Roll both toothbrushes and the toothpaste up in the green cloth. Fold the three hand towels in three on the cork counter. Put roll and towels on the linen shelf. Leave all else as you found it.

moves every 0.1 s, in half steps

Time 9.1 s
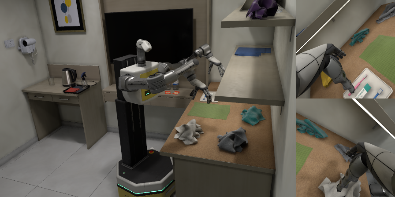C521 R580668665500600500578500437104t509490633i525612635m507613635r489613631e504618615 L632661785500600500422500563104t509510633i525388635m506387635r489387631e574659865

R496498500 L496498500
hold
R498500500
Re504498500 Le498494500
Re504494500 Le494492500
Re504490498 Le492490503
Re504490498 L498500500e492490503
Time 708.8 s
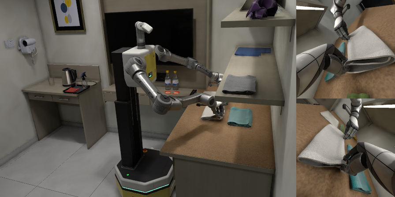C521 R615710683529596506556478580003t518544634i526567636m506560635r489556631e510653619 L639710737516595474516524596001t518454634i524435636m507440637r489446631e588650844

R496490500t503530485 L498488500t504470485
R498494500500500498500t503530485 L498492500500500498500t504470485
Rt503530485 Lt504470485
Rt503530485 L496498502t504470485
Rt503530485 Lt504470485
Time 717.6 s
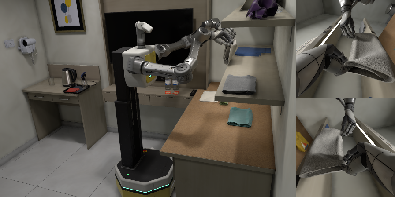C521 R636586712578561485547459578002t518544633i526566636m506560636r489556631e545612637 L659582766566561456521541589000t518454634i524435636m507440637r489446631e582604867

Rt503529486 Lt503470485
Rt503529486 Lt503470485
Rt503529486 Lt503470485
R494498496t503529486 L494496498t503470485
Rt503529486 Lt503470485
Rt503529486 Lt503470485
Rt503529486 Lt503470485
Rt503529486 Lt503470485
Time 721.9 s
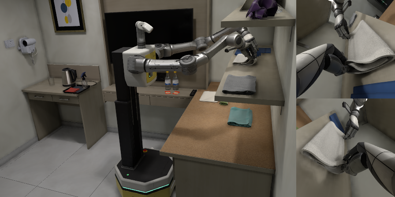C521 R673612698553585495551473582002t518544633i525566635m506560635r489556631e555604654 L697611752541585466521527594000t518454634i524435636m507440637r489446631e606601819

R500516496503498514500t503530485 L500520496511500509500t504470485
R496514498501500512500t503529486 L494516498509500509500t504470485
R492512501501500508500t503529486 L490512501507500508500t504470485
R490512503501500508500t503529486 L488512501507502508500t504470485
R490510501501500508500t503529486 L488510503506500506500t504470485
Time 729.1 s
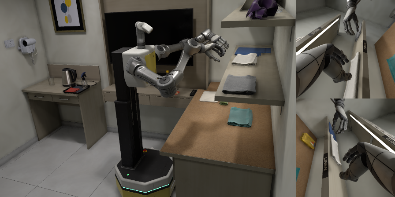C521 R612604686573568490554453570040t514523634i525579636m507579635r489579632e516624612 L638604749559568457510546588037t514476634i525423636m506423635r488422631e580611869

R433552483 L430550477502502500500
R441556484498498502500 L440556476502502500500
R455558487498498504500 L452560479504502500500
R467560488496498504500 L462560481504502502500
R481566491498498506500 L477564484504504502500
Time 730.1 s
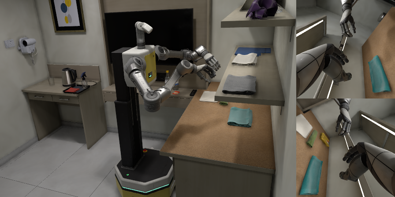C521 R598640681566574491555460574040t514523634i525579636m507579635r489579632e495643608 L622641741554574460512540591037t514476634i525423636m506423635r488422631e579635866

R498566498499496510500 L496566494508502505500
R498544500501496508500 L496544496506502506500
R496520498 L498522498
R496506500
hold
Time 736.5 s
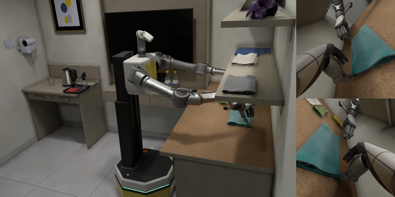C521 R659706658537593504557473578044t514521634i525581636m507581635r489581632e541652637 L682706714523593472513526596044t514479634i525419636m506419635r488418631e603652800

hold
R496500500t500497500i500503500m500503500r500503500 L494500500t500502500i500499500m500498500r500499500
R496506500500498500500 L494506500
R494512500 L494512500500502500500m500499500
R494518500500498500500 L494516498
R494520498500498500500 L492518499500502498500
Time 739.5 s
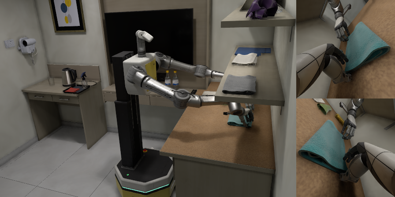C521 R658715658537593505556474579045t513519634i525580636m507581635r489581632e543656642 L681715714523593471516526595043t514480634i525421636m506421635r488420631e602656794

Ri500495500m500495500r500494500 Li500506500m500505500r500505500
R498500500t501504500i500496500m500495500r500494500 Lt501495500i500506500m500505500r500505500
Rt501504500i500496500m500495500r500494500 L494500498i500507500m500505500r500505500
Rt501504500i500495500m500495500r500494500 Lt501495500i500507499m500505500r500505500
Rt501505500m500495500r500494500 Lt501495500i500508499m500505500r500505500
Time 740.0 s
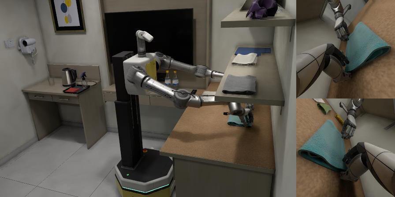C521 R658715657537593505556474579034t514523634i525573635m507573635r489571632e543656642 L681715714523593471516526595030t514476634i525430636m506429635r488429631e602656794

Ri500495500m500495500r500494500 L496500502t501495500i500507499m500505500r500505500
Rt501505500i500495500m500495500r500494500 L496500502t501495500i499506500m500505500r500505500
Rt501505500i500494500m500495500r500494500 L496500502t501495500i499506500m500505500r500505500
Rt501505500i500494500m500495500r500494500 Lt501494500i499507499m500505500r500505500
R496500500t501505500i500493499m500495500r500494500 L496502502t501494500i500507499m500505500r500505500
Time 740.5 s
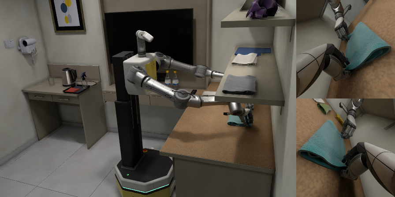C521 R658715658537593505556473579021t515529634i525568636m507565635r489562632e543656642 L681715714523593470516527595017t515469635i525434637m506437635r489437631e602656794

Rt501505500i500492499m500495500r500494500 Lt501494500i500504499m500505500r500505500
Rt501506500i499496499m500495500r500494499 Lt501494500m500505500r500505500
Rt501507500i499497499m500494500r500494499 Lt501493500m500505500r500505500
Rt501507500m500494500 L496502502t501493500m500505500r500505500
R496500500t501509499m500493499 Lt501491499m500506499r500505500
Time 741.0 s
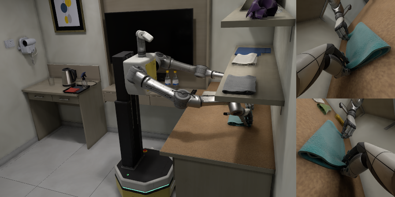C521 R658715658537593505556473579013t516534635i525567636m507559637r489552631e543656643 L681716714523592470516527595009t516464636i526434637m506444636r489445632e602656794

Rt502509499m500492499 Lt501493498i499508498m500502499
Rt501505499i500496499m500497499r500502500 Lt502488496i498511497m500503498
Rt501509497i499493498m499496497r500501500 Lt502484495i498513496m500504498r500501500
R496502500t502514496i499490498m499494497 Lt502485495
Rt502515496i499490497 Lt502486496
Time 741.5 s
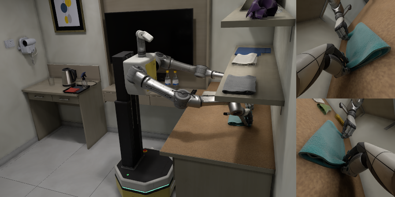C521 R659715658537593505556473579006t516538635i525566636m507556636r489553631e543656643 L681716713523592470516527595005t517461635i526435637m507446636r489448632e602656793

Rt501513496 Lt502486496
R496500498t501513496 Lt501488496
Rt501512496 Lt501488496
Rt501512496 Lt501488496
R496502498t501512496 Lt501488496
Rt501512496 Lt501489496
Rt501512496 Lt501489496
Rt501512496 Lt501489496
Rt501512496 Lt501488497
Rt501512496 Lt501488497
Rt501512496 Lt501488496
Rt501512496 Lt501489496
Rt501512496 Lt501489497
Rt501512496 Lt501489497
Rt501512496 Lt501489497
Rt501512496 Lt501489496
Rt501512496 Lt501489496
Rt501512496 Lt501489496
Rt501512496 Lt501489497
Rt501512496 Lt501489497
Rt501512496 Lt501489497
Rt501512496 Lt501489496
Rt501512496 Lt501489496
Rt501512496 Lt501489496
Rt501512496 Lt501489497
Rt501512496 Lt501489497
Rt502520493i498487496m499492496 Lt502481493i497516495m499506497
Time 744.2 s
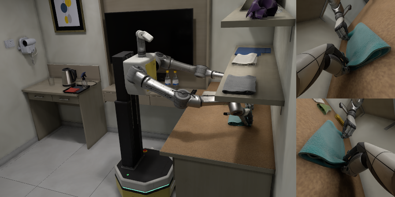C521 R659715658537593505556473579004t517539634i526565636m507556637r489553631e543656643 L681715713523592470516527595002t517458635i526436637m507446636r489449632e602656793

Rt504530487i497481493m499489494 Lt503471487i496522492m499509495
Rt504533485i496479492m499488494 Lt504468484i495523490m499510494
Rt504531486 Lt504469485
Rt503529486r500499500 Lt503470485
R496500498t503528486i497478491 Lt503471485i500523490
Rt503528486 Lt503471486
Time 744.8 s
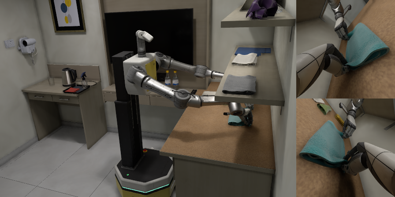C521 R659715658537593505556473579000t518546633i526565636m505551635r489552631e543656643 L681716713523593470516527595000t518454633i520437636m505449634r489449632e602656793

R496500498t503528486 L498500502t503471486
R494498498t503528486 L498496504t503471486
R494496500t503527486 L496494504t503471486
R494490500498500498500t503527486 L496490504500498498500t503471486
R492484501498500496500t503527486m500493496 L494484504500496496500t503471486
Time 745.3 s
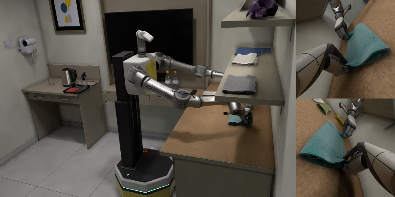C521 R659714658538592505556473579000t518547633i526565636m505549634r489552631e542656642 L681715713524592470515527595000t518454633i520437636m505449634r489449632e602656795

R490478501498502496500t503527487 L492478507t503472486
R490476501498502496500t503526487 L490476507500498496500t503472486
R490476501498502496500t503526487 L492474505498498496500t503472486
R490478499500502496500t503525487 L492476505498498496500t503472486
R490480499500502496500t503525487 L494480504500498496500t503472486
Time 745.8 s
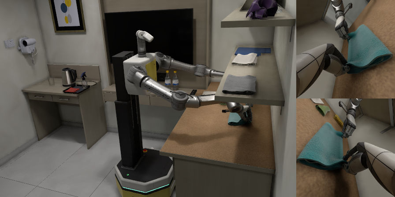C521 R657709658541591503556472578000t518549632i527566637m505547632r489552631e538655636 L680709714527591469515527595000t518454633i520437636m505451633r489449632e602657803

R492484501t503525487 L494486504500498498500t503472486
Rt503525487 L496490504t503472486
Rt503525487 Lt503472486
Rt503525487 Lt503472486
Rt503525487 Lt503472486
R496496498t503525487 Lt503472486
R494492498498500498500t503525487 L496492504500498498500t503472486
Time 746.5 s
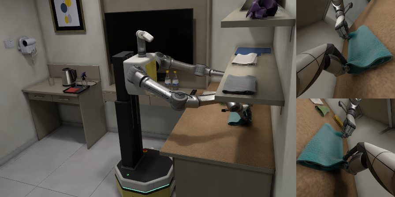C521 R657708659541591503556472578000t518549632i527566637m505547632r489552631e537655634 L679709714527591470514528595000t518454633i520437636m505451633r489449632e602657805

R488486501498500496500t503525487 L490486507500498496500t503472486
R480478505496502494500t503525487 L483476509499498492500t503472486
R471468508495502490500t503525487 L473466512497498488500t503472486
R463460513493502488500t503525487e463484457 L465460515495498486500t503472486
R457456515493502486500t503525487 L459456517495498486500t503472486e495488565
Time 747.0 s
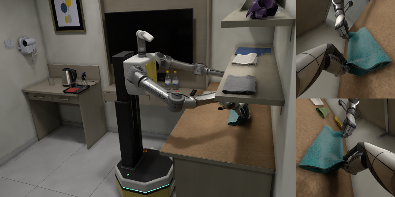C521 R653704660546589500555471578000t518549632i527566637m505547632r489552631e530653626 L676704716533589469514528595000t518454633i520437636m505451633r489449632e601657816

R457456517495502486500t503525487 L459456517495498486500t503472486
R457462517495502488500t503525487 L459460517495498488500t503472486
R459464515497502490500t503525487 L461464517495498490500t503472486
R461468515497502490500t503525487 L463468517497498492500t503472486
R461472515497500490500t503525487 L461472515497500492500t503472486
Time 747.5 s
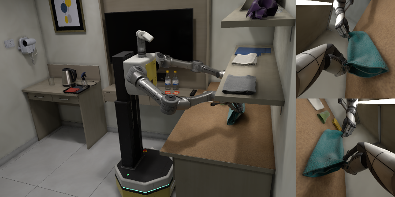C521 R643693664555583495554469579000t518549632i527566637m505547632r489552631e520654618 L665693720543584466516530594000t518454633i520437636m505451633r489449632e598654831

R459474515497500492500t503525487 L461472515495500492500t503472486
R459472513497502492500t503525487 L461472517495498492500t503472486
R459474515499502492500t503525487 L461474517495498492500t503472486
R459476515499502492500t503525487 L459474517496498494500t503472486
R461476515498500494500t503525487 L459474517496500494500t503472486
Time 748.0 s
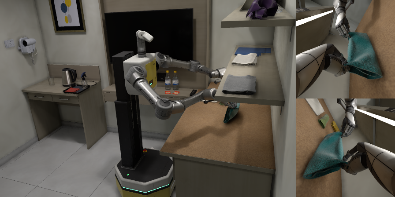C521 R633687668561579493552467579000t518549632i527566637m505547632r489552631e511660615 L656687723548580464517532593000t518454633i520437636m505451633r489449632e594656841

R461476515498500494500t503525487 L461474517498500494500t503472486
R461474515499502492500t503525487 L461476517498498494500t503472486
R459476513499502492500t503525487 L461474517496498494500t503472486
R461474513498500494500t503525487 L461472515496498494500t503472486
R461472515498500494500t503525487 L461470515495498492500t503472486
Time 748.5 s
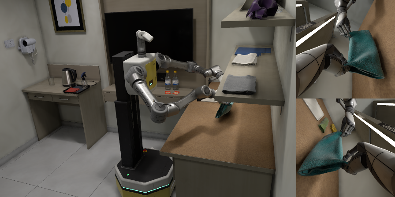C521 R624681672565575491551465579000t518549632i527566637m505547632r489552631e504664613 L647681727553576462517534592000t518454633i520437636m505451633r489449632e589659848

R461468515500502494500t503525487 L459468515t503472486
R457468517500502494500t503525487 L457466517498500494500t503472486
R455462517497502492500t503525487 L455462517495500492500t503472486
R453462518497502492500t503525487 L455462519495498492500t503472486
R455460517497502492500t503525487 L455460519496498494500t503472486
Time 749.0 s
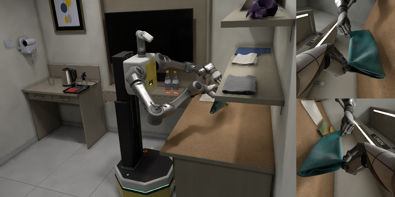C521 R613672676570571489550463578000t518549632i527565637m505546632r489552631e498667612 L636672731558571460519537591000t518454633i520437636m505451633r489449632e584662855

R457462517500500494500t503525487 L457460517498498494500t503472486
R459464515500500494500t503525487 L459464515498498494500t503472486
R463468513500502494500t503525487 L463466513498498494500t503472486
R467472513498502494500t503525487 L467472513498500496500t503472486
R475478510t503525487 L475476510498500496500t503472486
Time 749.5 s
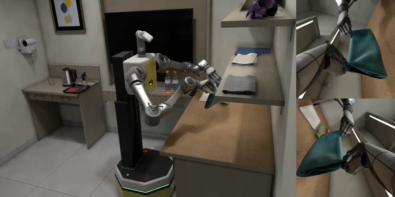C521 R604663680573567487549461578000t518549632i527565637m505546632r489552631e495668611 L627663735561567459519538591000t518454633i520437636m505451633r489449632e580662859

R482484507t503525487 L482484507t503472486
R490490503t503525487 L490490505t503472486
R494494500t503525487 Lt503472486
R496496500500500498500t503525487 Lt503472486
Rt503525487 Lt503472486
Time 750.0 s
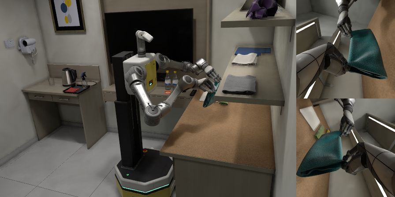C521 R602661681574566487549461578000t518549632i527565637m505546632r489552631e494668611 L625661736562567458519538590000t518454633i520437636m505451633r489449632e579662860

Rt503525487 Lt503472486
Rt503525487 Lt503472486
Rt503525487 Lt503472486
Rt503525487 Lt503472486
R498494500t503525487 L496494500t503472486
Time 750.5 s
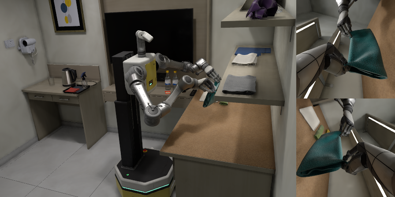C521 R602661681574566487548461578000t518549632i527565637m505546632r489552631e494668611 L625661736562567458519538590000t518454633i520437636m505451633r489449632e579662860

R496488500t503525487 L496488500t503472486
R492476501t503525487 L494476502498500498500t503472486
R490464503500500498500t503525487 L490462503t503472486
R488450503500502496500t503525487 L488450505498498496500t503472486
R486440503500502496500t503525487 L488440505498498496500t503472486
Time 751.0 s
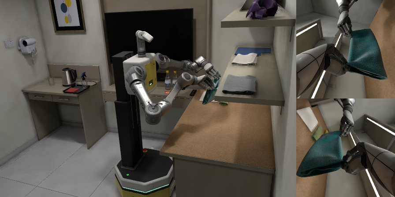C521 R601654682575565487548460578000t518549632i527565637m505546632r489552631e496664610 L623654736563565458520539590000t518454633i520437636m505451633r489449632e581658861

R486432505498500496500t503525487 L486432505498498496500t503472486
R486428505498500496500t503525487 L486426505498500496500t503472486
R486426505500502496500t503525487 L486424505498500496500t503472486
R486424503500502496500t503525487 L488424505498500496500t503472486
R490426503500500496500t503525487 L490426503498500496500t503472486
